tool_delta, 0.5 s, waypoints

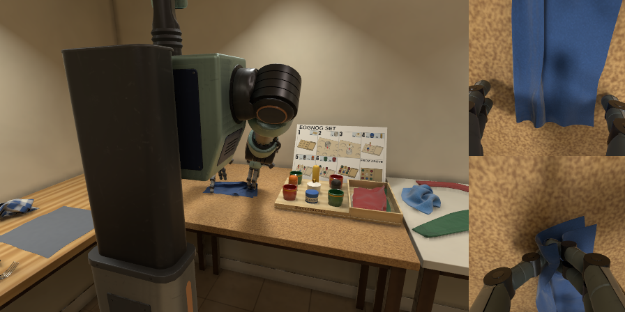R 74 479 1170, -16 99 2, -39 -4 -92, 0, tips 0 -5 146, 12 7 148, -12 9 148. L -91 484 1216, 2 100 5, -30 5 -95, 126, tips 0 75 146, 12 -74 147, -12 -74 147. Base. Camera 510, -1 28 96, 100 2 0

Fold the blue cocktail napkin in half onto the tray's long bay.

R500500500500500500501t500510495i500492496m500489496 L498496500500500500476t500484500i500518500m500518500
